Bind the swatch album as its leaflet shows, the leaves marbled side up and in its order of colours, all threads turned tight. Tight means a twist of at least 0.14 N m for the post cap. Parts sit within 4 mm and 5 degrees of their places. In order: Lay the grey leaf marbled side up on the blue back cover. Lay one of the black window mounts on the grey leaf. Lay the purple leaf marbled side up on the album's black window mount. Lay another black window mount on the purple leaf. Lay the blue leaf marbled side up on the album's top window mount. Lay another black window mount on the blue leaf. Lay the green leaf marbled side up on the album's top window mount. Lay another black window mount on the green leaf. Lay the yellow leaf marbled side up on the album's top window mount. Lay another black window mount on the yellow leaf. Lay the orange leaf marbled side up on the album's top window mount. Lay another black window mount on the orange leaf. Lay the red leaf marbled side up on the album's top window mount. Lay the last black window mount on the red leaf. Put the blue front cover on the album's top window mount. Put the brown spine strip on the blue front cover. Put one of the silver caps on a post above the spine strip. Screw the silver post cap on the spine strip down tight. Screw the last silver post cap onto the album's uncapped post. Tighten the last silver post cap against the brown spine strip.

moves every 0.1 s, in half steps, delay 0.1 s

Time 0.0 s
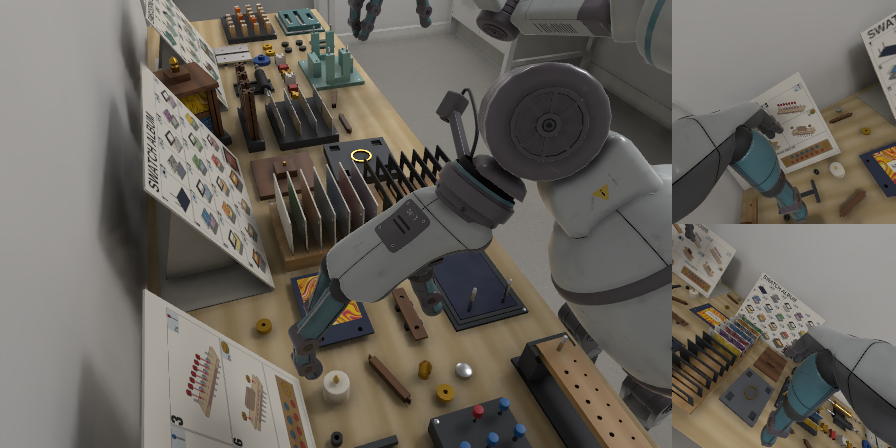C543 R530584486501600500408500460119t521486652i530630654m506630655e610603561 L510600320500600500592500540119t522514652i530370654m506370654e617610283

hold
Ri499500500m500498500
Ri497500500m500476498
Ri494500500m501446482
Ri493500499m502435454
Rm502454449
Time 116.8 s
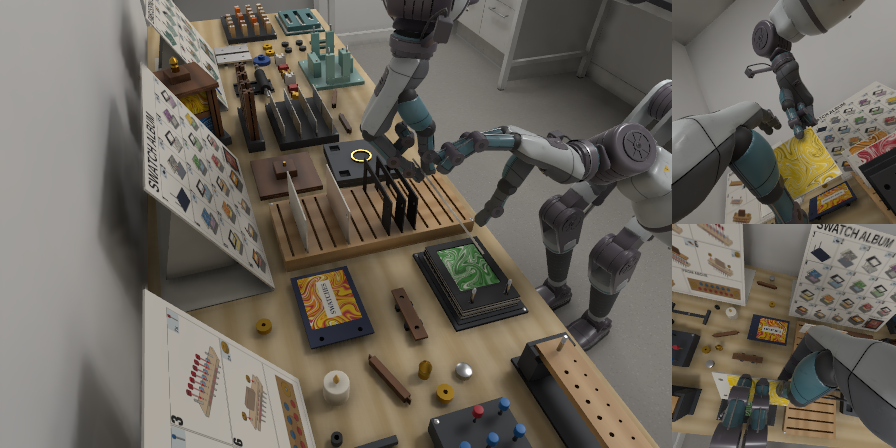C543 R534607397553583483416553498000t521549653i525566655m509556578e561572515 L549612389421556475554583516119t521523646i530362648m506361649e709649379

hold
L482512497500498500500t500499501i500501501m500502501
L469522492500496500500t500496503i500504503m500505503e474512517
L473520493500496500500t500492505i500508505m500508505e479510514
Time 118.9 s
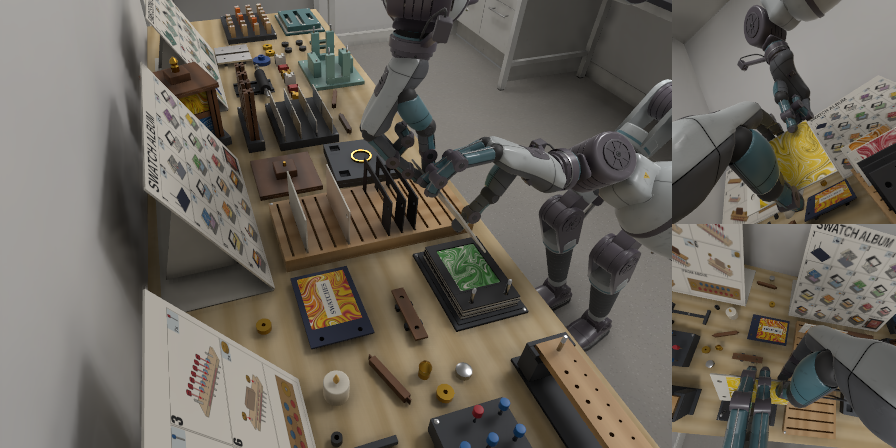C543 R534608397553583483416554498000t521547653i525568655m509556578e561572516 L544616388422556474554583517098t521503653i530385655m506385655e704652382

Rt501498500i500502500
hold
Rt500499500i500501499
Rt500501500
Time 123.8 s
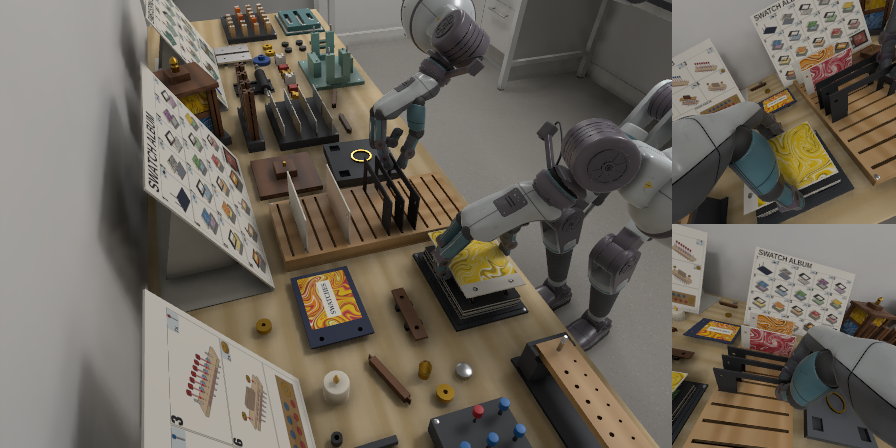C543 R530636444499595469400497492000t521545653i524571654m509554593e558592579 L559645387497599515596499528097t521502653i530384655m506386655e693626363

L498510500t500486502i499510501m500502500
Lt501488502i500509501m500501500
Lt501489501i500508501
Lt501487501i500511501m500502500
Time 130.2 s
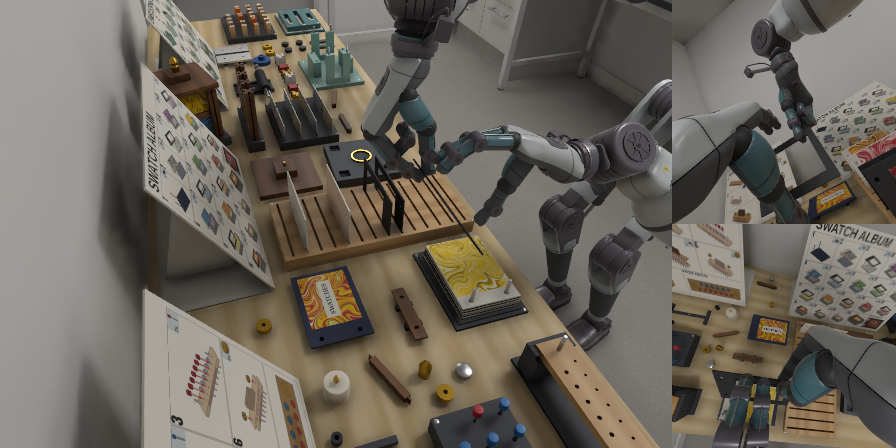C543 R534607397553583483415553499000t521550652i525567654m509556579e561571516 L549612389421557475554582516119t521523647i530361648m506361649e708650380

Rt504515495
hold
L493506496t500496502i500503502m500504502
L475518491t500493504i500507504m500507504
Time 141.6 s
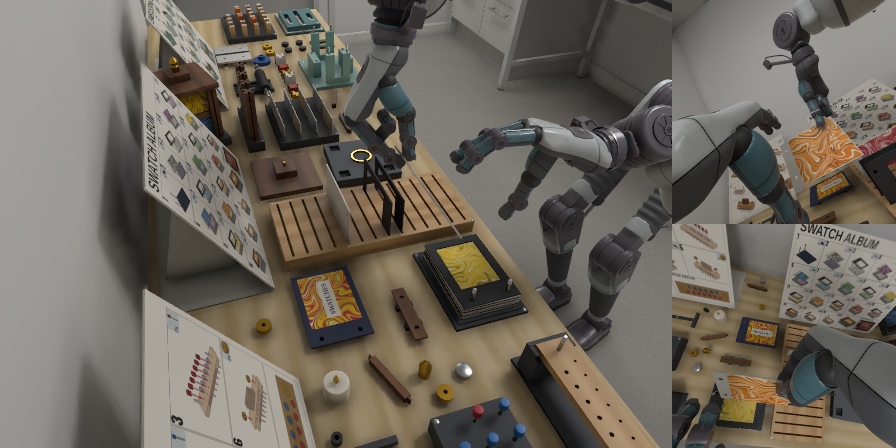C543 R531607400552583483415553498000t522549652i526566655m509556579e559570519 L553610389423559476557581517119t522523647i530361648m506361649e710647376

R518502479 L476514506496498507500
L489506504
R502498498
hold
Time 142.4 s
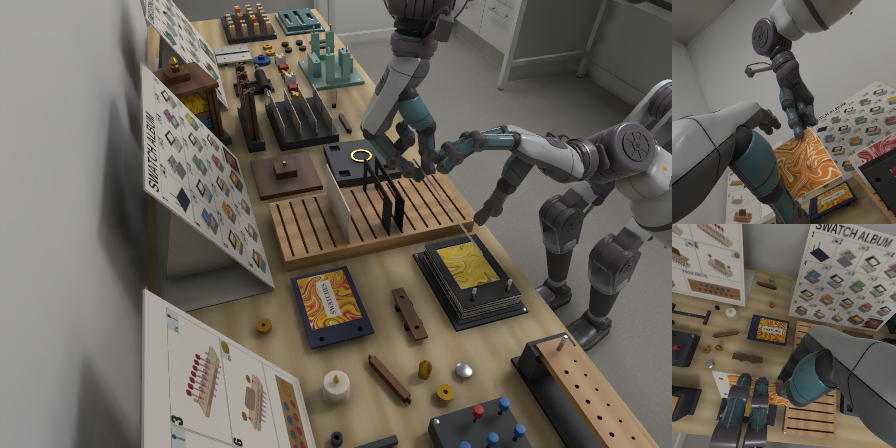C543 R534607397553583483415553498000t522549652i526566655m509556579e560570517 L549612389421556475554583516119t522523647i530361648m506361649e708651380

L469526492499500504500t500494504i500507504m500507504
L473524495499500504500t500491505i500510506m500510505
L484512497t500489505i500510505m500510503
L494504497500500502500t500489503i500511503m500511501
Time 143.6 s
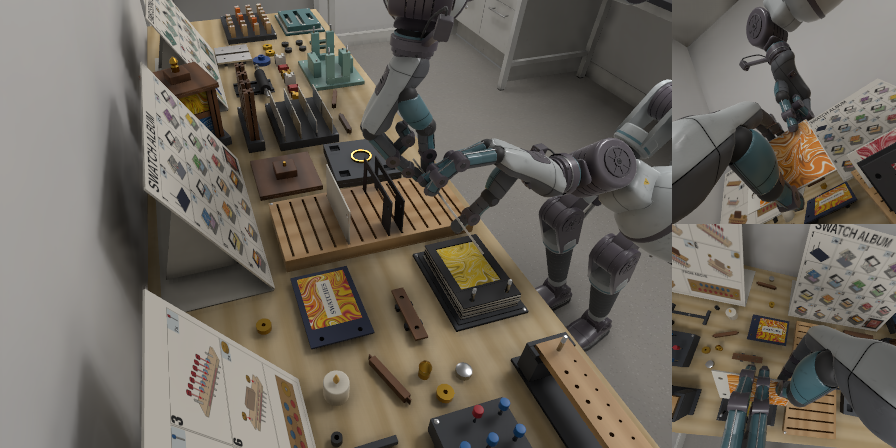C543 R534607397553583483415553498000t522549652i526566655m509556579e560570517 L544616388420554474552584516099t521502653i530383655m506382654e705655385

Lt501479501i500511501m500507500
Rt503512496i501488495
Rt501504499i500496499
Rt500499500i501500500
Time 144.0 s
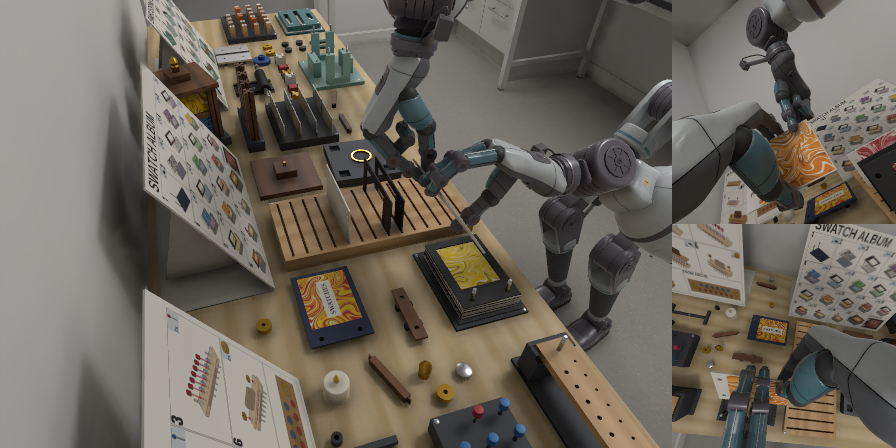C543 R534607397553583483415553498000t522549652i525567654m509556579e560570517 L544616388420554474552584515098t521501653i530383655m506383654e705654385

Ri501501500
hold
Rt501499500i500501500 Lt502481501
hold
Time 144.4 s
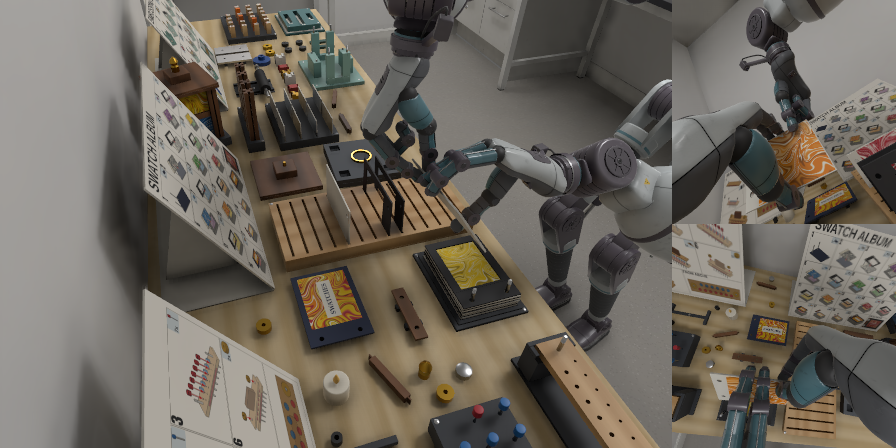C543 R534607397553583483415553498000t522548653i526569655m509556579e560570517 L544616388420554474552584515098t521501653i530382655m506383654e705654385

Lt502483501m500506500
R498496502 L502502500t501484501m500505500
R488482508i499500499 L513516498501500496500t501485501i499510501e516492489
R478472520499500504500 L522530494504500491500
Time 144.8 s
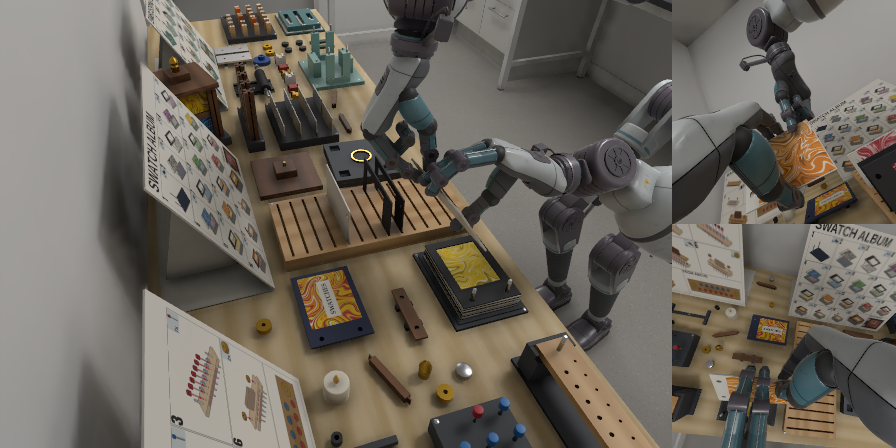C543 R533607398553583483415553498000t522547653i526569655m509556579e560569517 L544617388420554475552584516098t522501653i530382655m506383654e707654384

R478490549495500515500t500501500 L522528494508500479500t501486501m500504500
R483520576493498525500t499500500i500501501m500500502 L517522497512502472500t501487501i500509501
R486536591492498529500t499499500i499502501m500499509e473528625 L512516500512502468500t500488501i500508501m500503500
R488540591492498529500t499498500m500499506e480522622 L510516502513500464500t500489501
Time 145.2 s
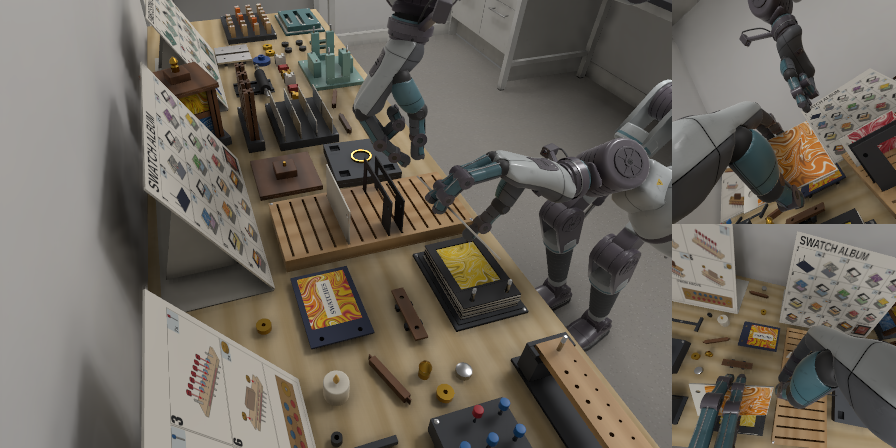C543 R529607409541589480409541496000t522547653i525570655m509555580e555573537 L549623387430568479565574520098t522501653i529382654m506384654e709645374

R489538588492498529500m500499509 L513514498513500464500m500502500
R491542586492498529500i500501500m500500507 L513516496513502466500t500490501
R491540586492498529500 L513518496513502466500i500507501
R489542586493498527500e507524607 L511516496513502466500
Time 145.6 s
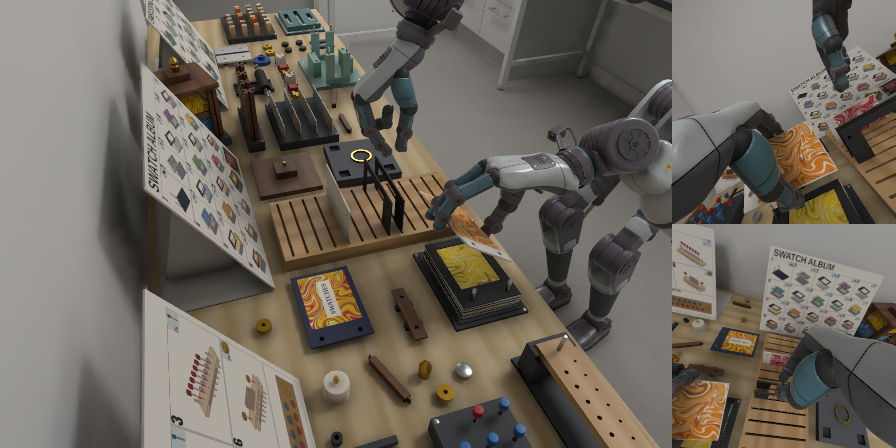C543 R525616429519595475402518493000t521545653i524571655m509554591e554579562 L552628387449585487581552526098t522501653i529382654m506384654e704635367

R491548567494500521500e510522585 L511516498513502466500
R495550544495500515500 L511516498513500466500
R498542520 L511518496513500466500e464466487
R499528506 L509520494513500466500
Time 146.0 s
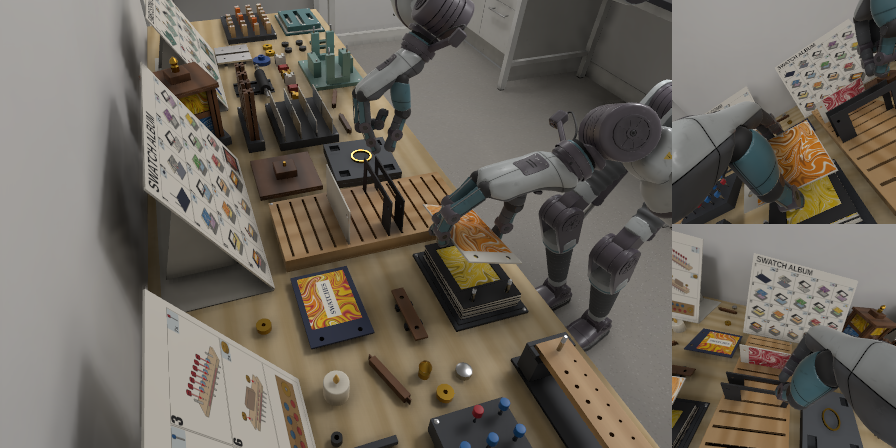C543 R523626441505595470400503492000t521545653i524572655m509555592e556584576 L556632387472596496591528530098t522501653i530382654m506384654e697628363

R498514500 L509522494512502470500
L508528500511502476500
L504526501507500485500
R502500500 L500524500
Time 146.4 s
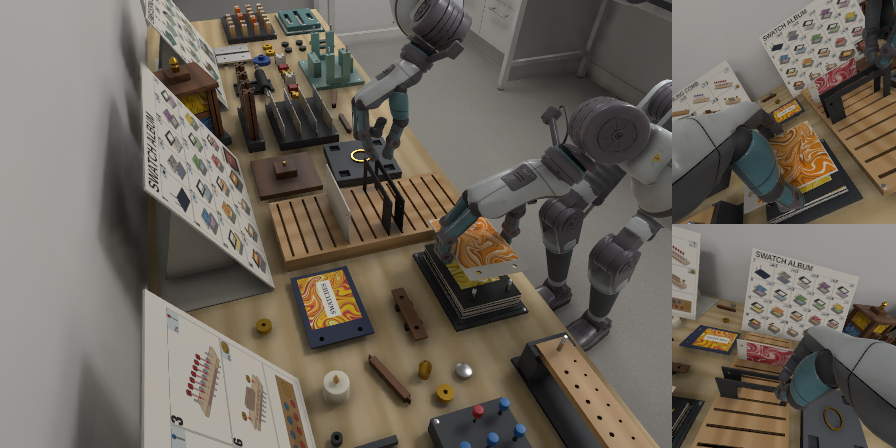C543 R523629441505595470400503492000t521545653i524572655m509555592e556585576 L559638387492600505595506530098t522501653i530382654m506384654e692625363

L500516500
hold
L500500498
hold
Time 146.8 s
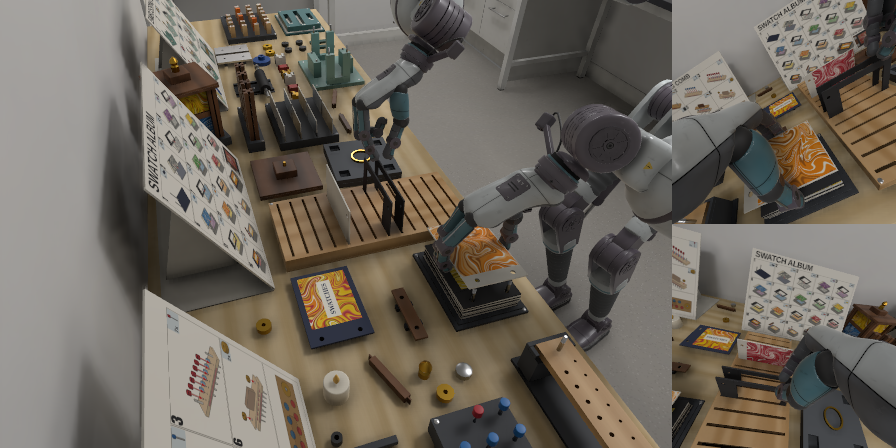C543 R523629442505595470400503492000t521545653i524572655m509555592e556585576 L559641387493600505595505530098t522501653i530382654m506384654e692626363

hold
hold
R500514500 L500510498508500502500
R500526500 L500518498516502503500
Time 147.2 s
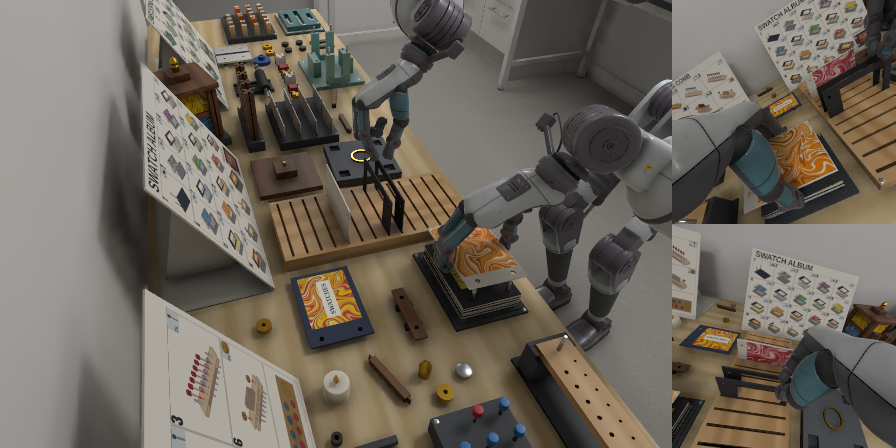C543 R523630442505595470400503492000t521545653i524572655m509555592e556585576 L559642387493599507595505530098t522501653i530382654m506384654e693626363

R500528500500500502500 L502518498
R502518498499500504500 L500512500
R504512501499500506500
R506510503499500506500 L498502502
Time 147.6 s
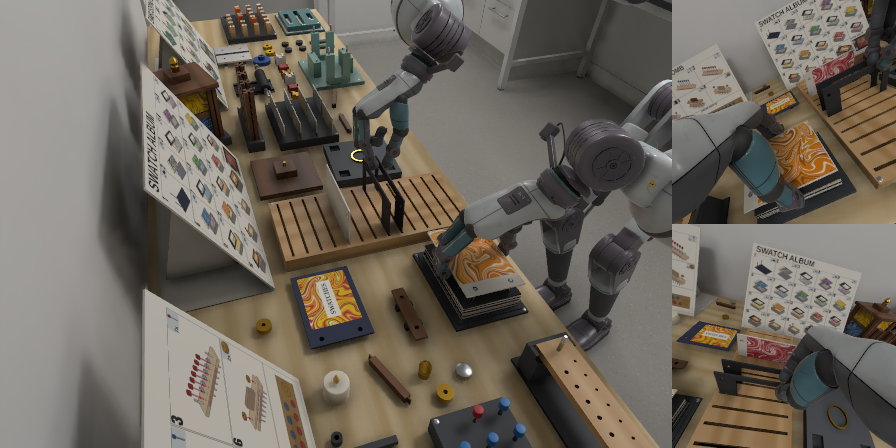C543 R523634441503595470400500492000t521545653i524572655m509555592e557588576 L559645387492599512595504530098t522501653i530382654m506384654e695628364

R506508503499500506500
R506508501499500504500 L500502498
L503502496
L504502499
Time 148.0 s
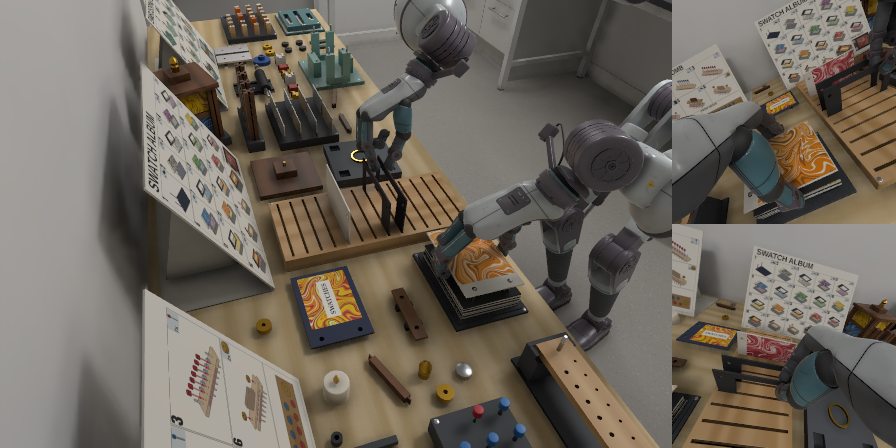C543 R524636442500595470400497492000t521545653i524572655m509555592e557589577 L559645386492599512595504530098t522501653i530382654m506384654e695628364

L504500503
L501502504
L498506502
L498510500
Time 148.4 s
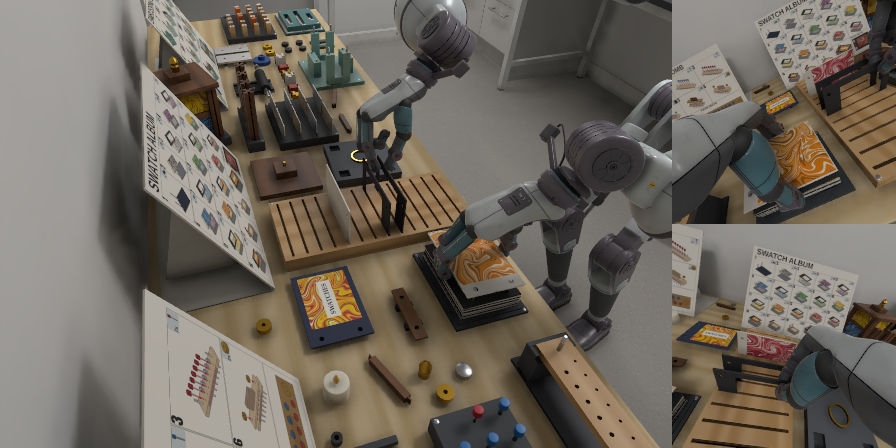C543 R524636442500595470400497492000t521545653i524572655m509555592e557589577 L559646387492599512595504530098t522501653i530382654m506384654e695628364

hold
Lt499490501i500508501
L500500500
hold
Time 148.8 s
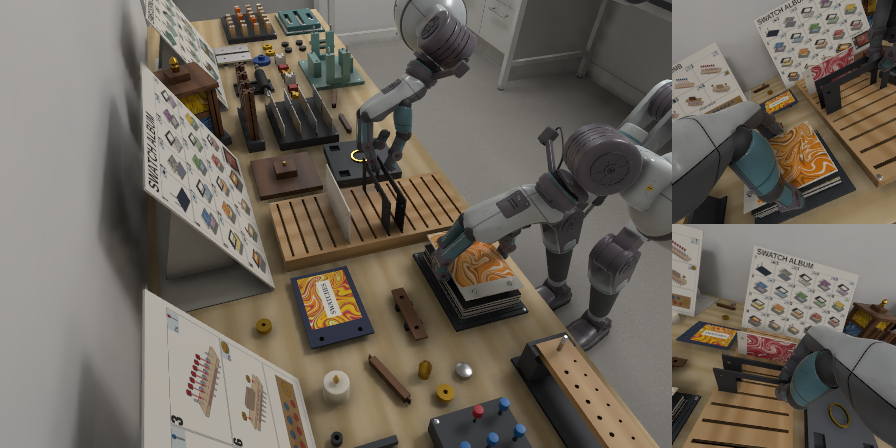C543 R524636442500595470400497492000t521545653i524572655m509555592e557589577 L559646387492599512595504530098t521501653i530382654m506384654e696629364

hold
Ri500498500 L500506500502500500500
Rt500504500i500495500 L500512500
L500510498
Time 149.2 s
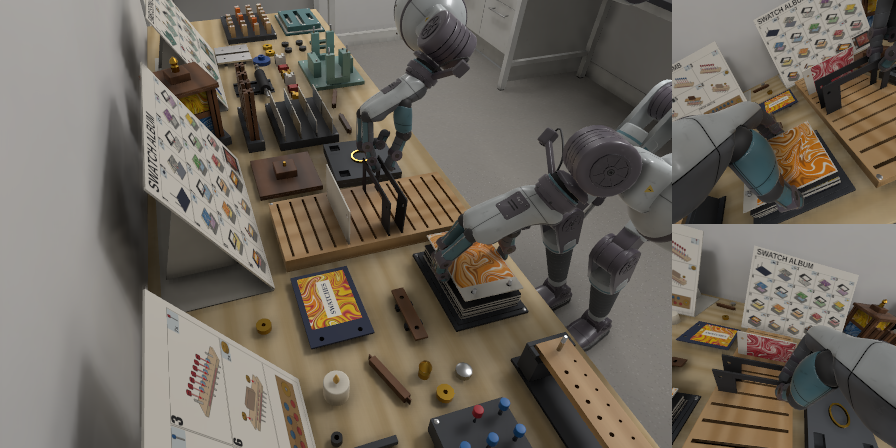C543 R524636442500595470400497492000t521546653i524570655m509555592e557589577 L559648387492599513595504530098t521501653i530382654m506383654e696629364

Ri501495500
Ri500496499
Rt501508497i502490496m500500498
Rt502515494i503484493m500499496 Lt501492501i500506501m500502500
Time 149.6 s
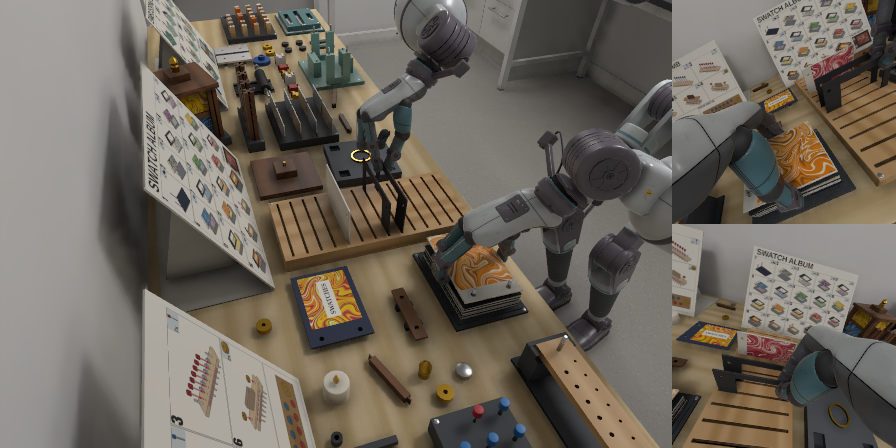C543 R524636442500595470400497492000t521548653i525566655m509555592e557589577 L559648387492599513595504530098t521501653i530382654m506383654e696629364

Rt502517494i503483493 Lt500497500i500502500m500501500
Rm500500496 Lt500501500i500499500m500499500
Rm500500496
Rm500500496 Li500499500m500499500
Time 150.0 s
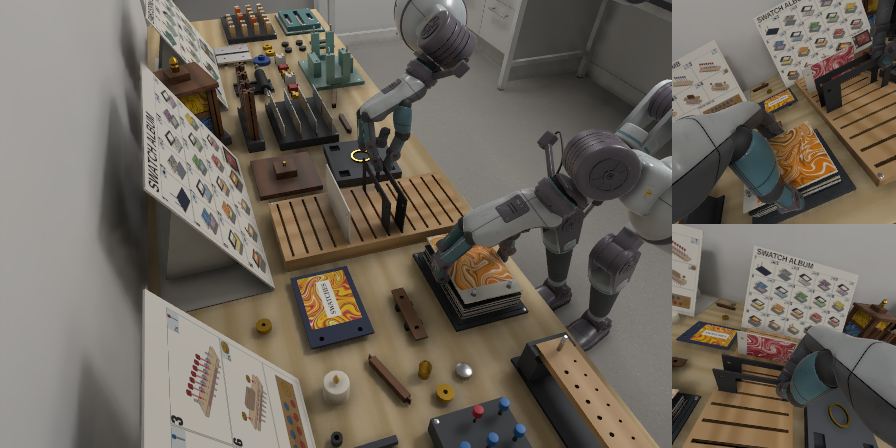C543 R524636442500595470400497492000t521549652i525566655m509554586e557589577 L559648387492599513595504530102t521503653i530380654m506382654e696629364

Rm500500496 Lt500501500i500499500m500499500
Lt500503500i500497500m500496500
Rm500500496 Lt500506500i500494500m500493500
Lt500508499i500493500m500491500
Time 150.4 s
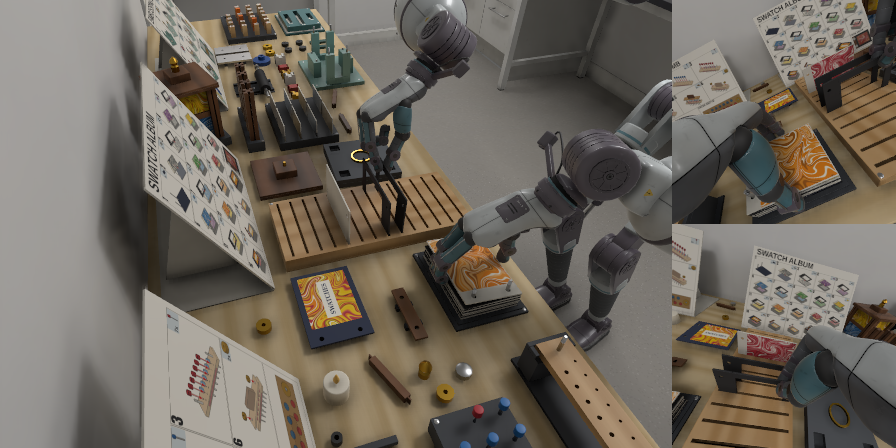C543 R524636442500595470400497492000t521549652i525566655m509554582e557589577 L559648386492599513595504530110t521507653i530376654m506378655e696629364

Lt501509498i500492498m500490499
Rm500502498 Lt501509496i500491496m500490497
Lt500511495i500490494m500489495
Lt500509496i500493496
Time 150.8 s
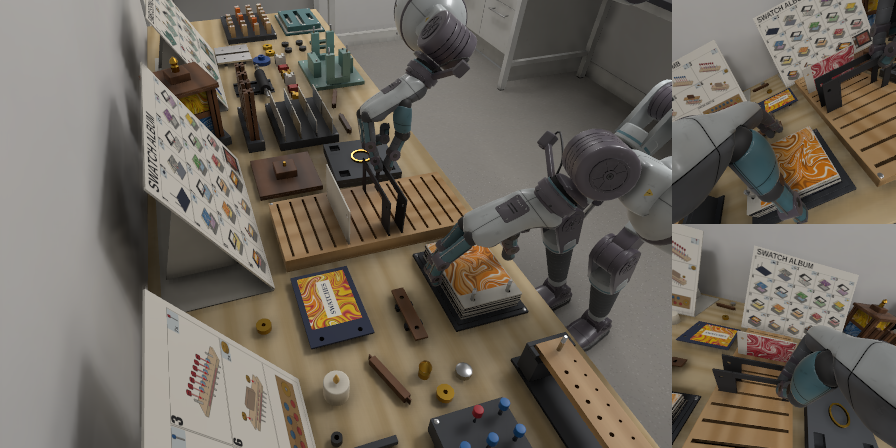C543 R524636442500595470400497492000t521549652i525566655m509556579e557589577 L559648387492599513595504530119t522519649i530365650m506365652e696629364

Lt500504498
Lt500501499
hold
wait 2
R500496500
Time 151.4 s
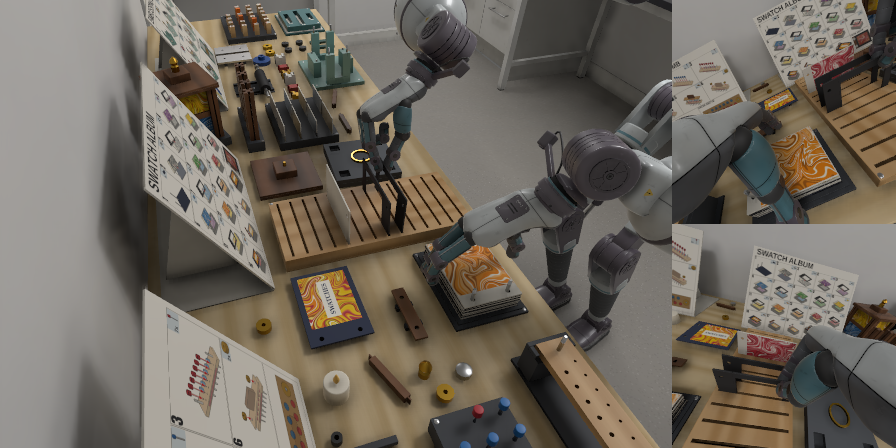C543 R524636442500595470400497492000t521549652i525566655m509556579e557589577 L559648387492599513595504530119t521523647i530361648m506361649e696629364

R498474500e496482499
R496450499500500498500e494468499 L500496500
R498426500501500496500e493462496 L502472500500500502500
R498410500e492454490 L502446502499500504500
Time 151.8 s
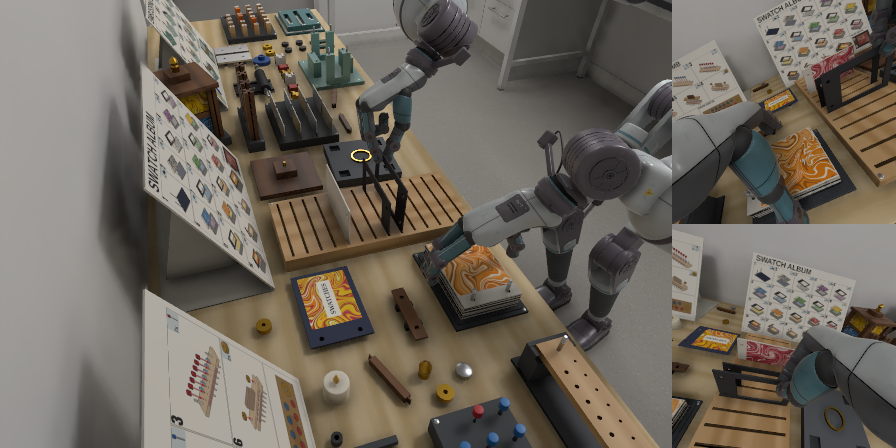C543 R523626442501595469400499492000t521549652i525566655m509556579e556584577 L559646387491599513595505530119t521523647i530361648m506361649e696628364

R500398500e492450490 L504436503493500515500
R499394496501500496500e492450486 L506434503487498526500
R496418481505500487500e491458464 L507446504484496529500
R487444463506500479500e491468443 L506452501484498531500
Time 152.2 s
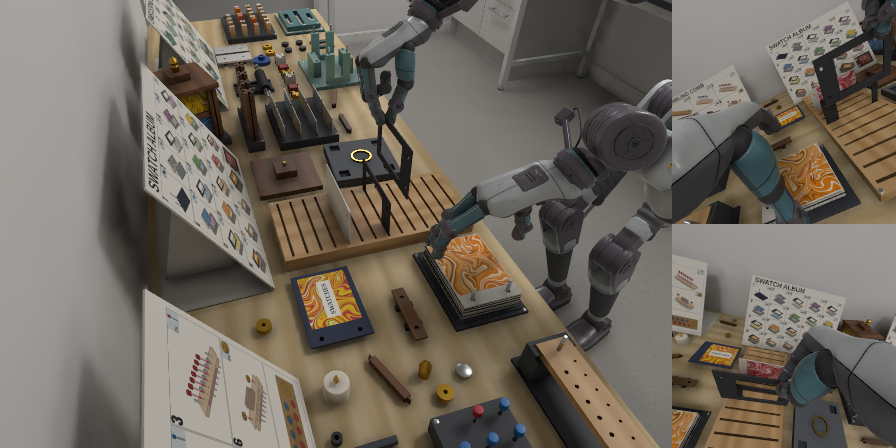C543 R523605440505595471400503492000t521549652i525566655m509556579e554573573 L559632387476597504593522530119t521523647i530361648m506361649e700627362

R481480449508502469500e492482425 L504458501485498534500
R479502443509502465500e495488413 L504458501485498534500
R481512441511502465500 L506458503483498533500
R483510442509502465500 L506456503483498533500
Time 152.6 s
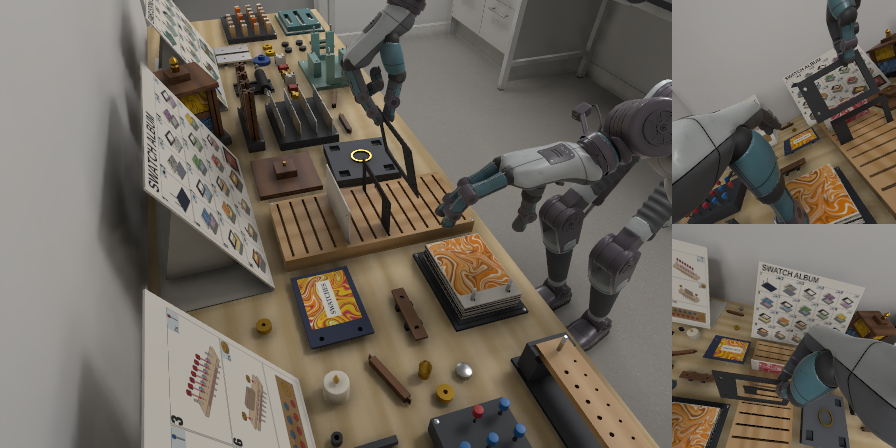C543 R520604429529593477404529494000t521549652i525566655m509556579e553570554 L559622387453588492584548527119t521523647i530361648m506360649e708631363

R486510438509502465500 L505456505485498534500e530526514
R490512435509502467500 L503458505485498534500e527530520
R515514421507502475500 L500462502483496533500e521540529
R541512414505502487500 L493468505483496533500
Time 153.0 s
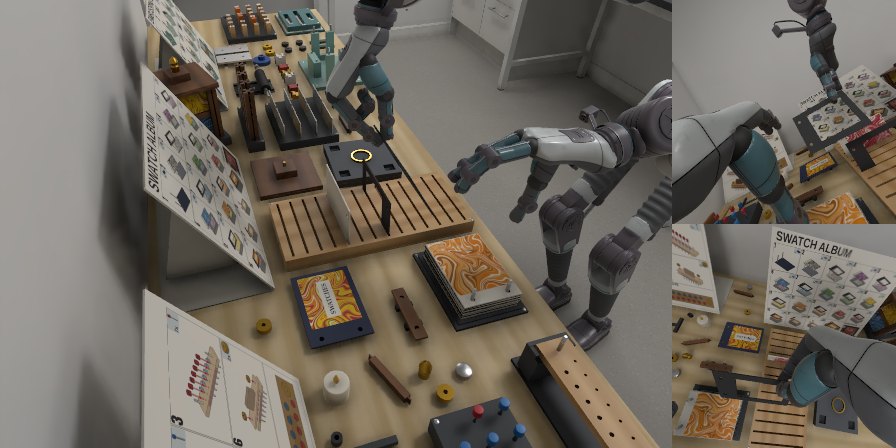C543 R522606411553583482415553498000t521549652i525566655m509556579e556569531 L559610387431570480566572521119t521523647i530361648m506360649e714637367

R557510417503500494500 L474490509486498530500
R557506430500500500500e517498444 L455510514489498524500
R540504453 L455520514493498515500
R524502472 L467518510495500507500
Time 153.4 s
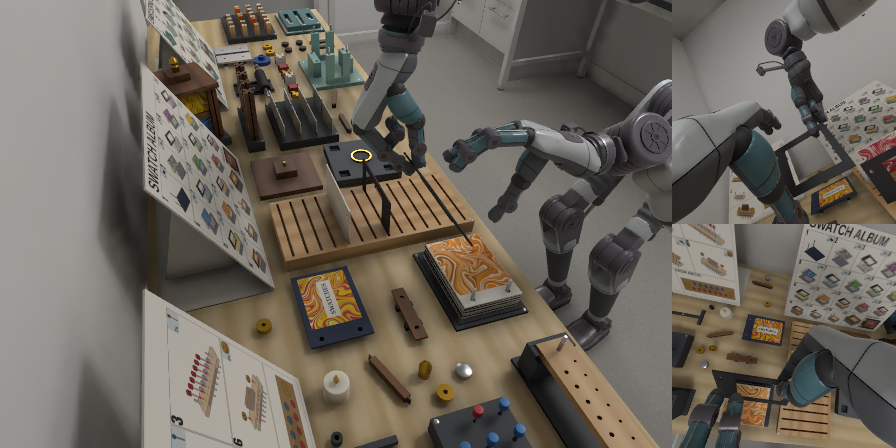C543 R533607398553583483416554499000t521549652i525566655m509556579e560569518 L551611389422558475555582516119t521523647i530361648m506360649e709649378

R511500488 L485510505497500504500
R505500495t503516494 L496504501
R502500498 L500500500500500502500
hold
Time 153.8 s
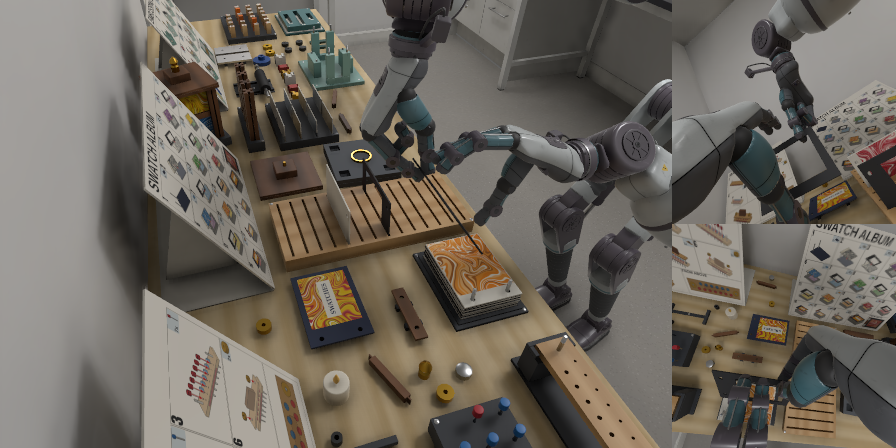C543 R534608397553583483416554499000t521549652i525566655m509556579e560569517 L549612389421556474554583516119t521523647i530361648m506360649e708651380

hold
hold
hold
L483512493t500498501i500502501m500502501
L468524488500502500500t500494503i500505503m500506503
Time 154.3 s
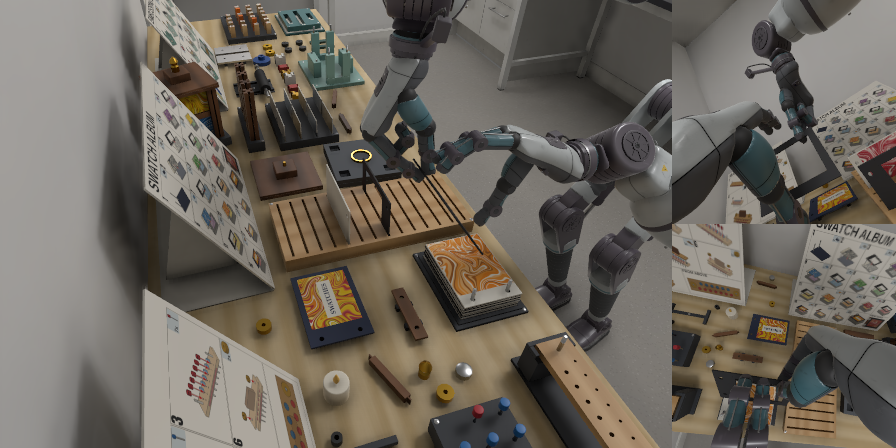C543 R534607397553583483416554499000t521549652i525566655m509556579e560569517 L548613389421556474554583515119t521523647i530362649m506361650e707651381

L469522490t500491505i500508505m500509505
R498500500 L483512495t500489505i500510505m500510504
Lt500490503i500511503m500510502
Lt500489502i500511502m500511501
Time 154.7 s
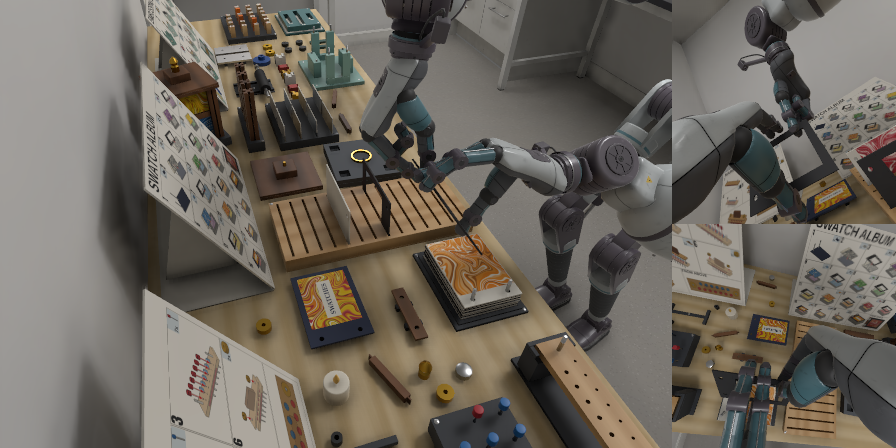C543 R533608397553583483416554499000t521549652i525566655m509556579e560569516 L544616387421556475554583515117t522511653i530374655m506373654e705652382

Li500510500m500511500
Lt500505499i500497499m500505500
Lt500510498i500491498m500504500
Lt500490501i500497500m500501500
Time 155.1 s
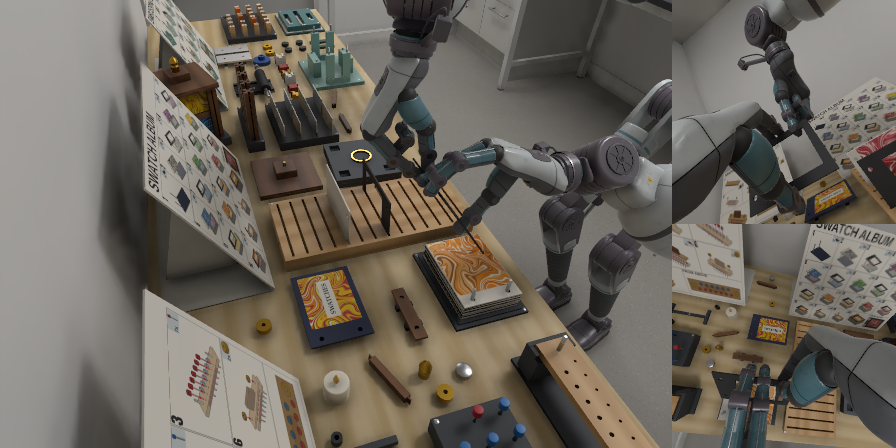C543 R534607397553583483416554499000t521549652i525566655m509556579e560569517 L544616387421556475554583515112t521512652i530376655m506382655e705652382

L500500500t500478503i500508502m500504500
Lt500497501i500499500m500501500
Lt501500500i500496499m500502500
Lt501491501i500501500m500504500
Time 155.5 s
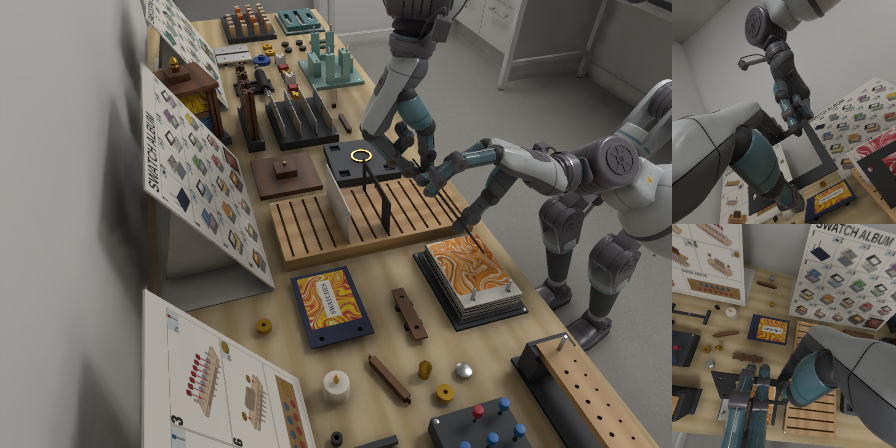C543 R534607397553583483416554499000t521549652i525566655m509556579e560569516 L544616387421556475554583515105t521506654i530377656m506384655e705652382

Rt503512496i502488495 Lt501481502i500507502m500506500
Rt501504499i501496499 Lt500481502i500509502m500506500
Rt500499500i500501500 Lt501482502i500509502m500508500
hold
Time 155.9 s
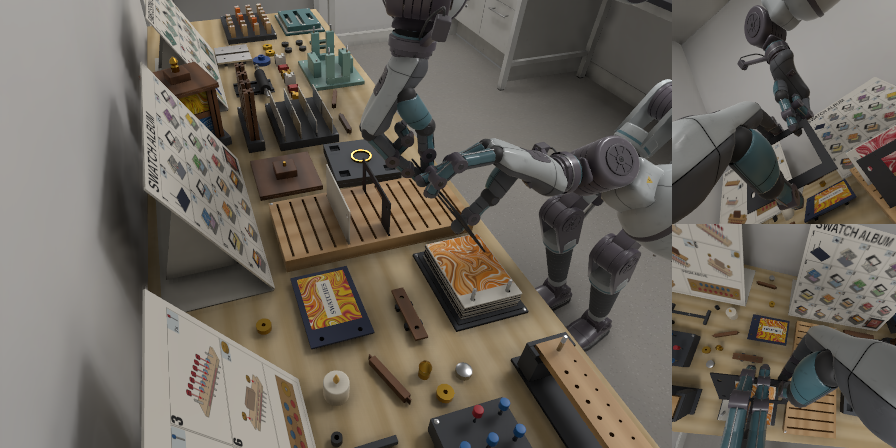C543 R534607397553583483416554499000t521548653i525568655m509556579e560569517 L544616387421556475554583515099t521501654i530379656m506385655e705652382

Rt500499500 Lt501483501
Rt500499500i500500499
Ri500501500
hold
R498498502 L502502498
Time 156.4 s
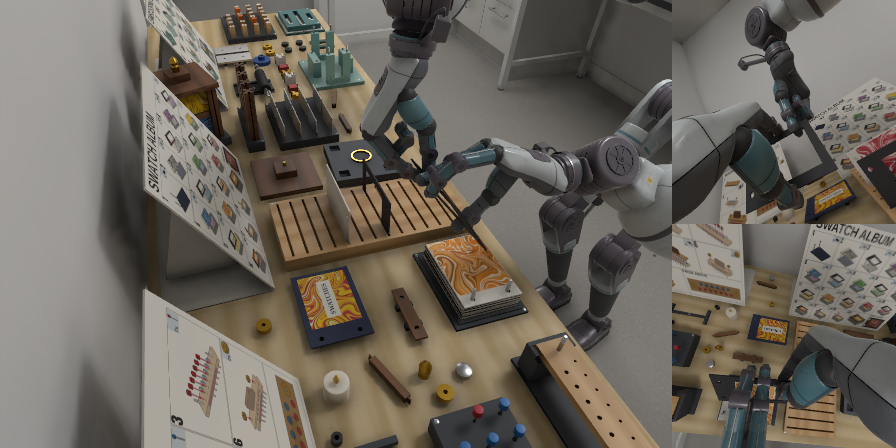C543 R534607397553583483416554499000t521547653i525569655m509556579e560569516 L544616387421556475554583515098t521501654i530379656m506385655e705652382

R484482509500500502500 L513516496501500494500
R468472520499500506500t501501500i500499499 L524530494504500489500
R455490542495500515500 L521528496508502481500e518464459
R447520563493498525500t500499500i499501500m500498504e475512585 L515520499512502472500e501442441
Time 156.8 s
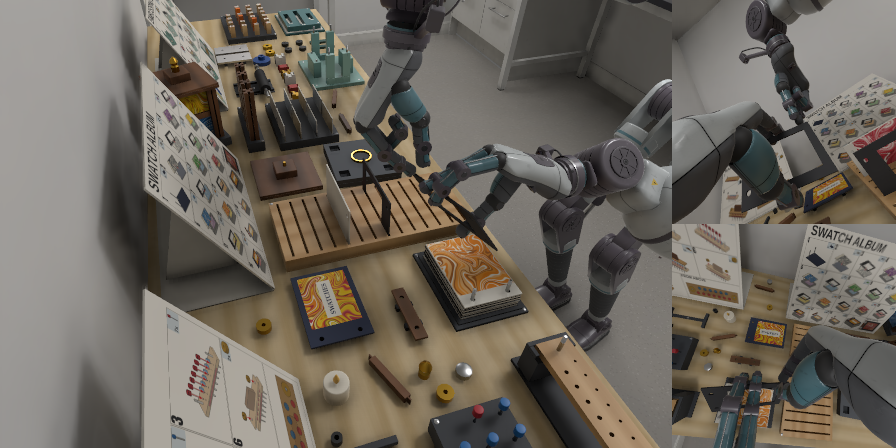C543 R528604401548586482413549498000t521547653i525569654m509556579e559568521 L548621386426563478561578517097t521500654i530378656m506388655e709648378

R438536576492498531500i500502501m500499504e474520601 L511514498515502466500
R439536574491498533500t500498501i500502501m500499509e480522602 L511514498515502464500
R443540572492500531500i500501500m500500505e486526601 L513516498513502464500
R443538570490500531500m500500508e491528598 L515516497513504464500
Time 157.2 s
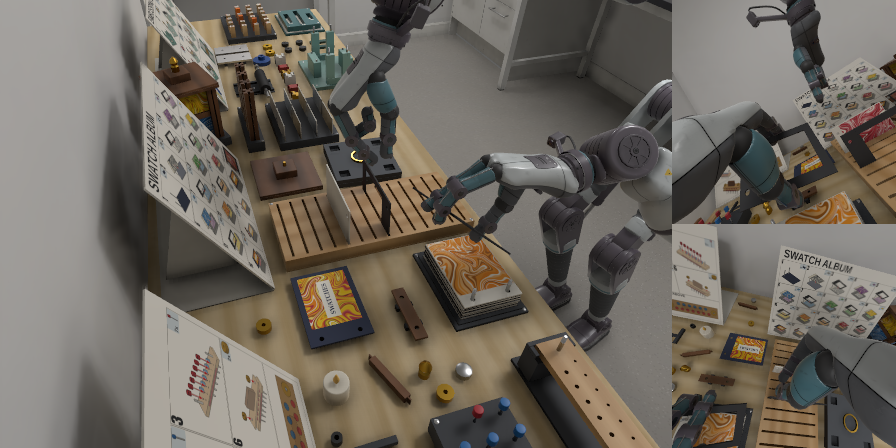C543 R513613417527593477404526494000t521545653i525571655m509554587e554573543 L551626387444581486578558523096t521500654i530378656m506388655e706635367

R443538570490498531500e496528595 L513516496515504466500
R444542568492498531500m500500505e501528590 L511516498515502466500
R454548558493498525500 L510516500513502464500
R467550542495500517500 L511516496513502464500
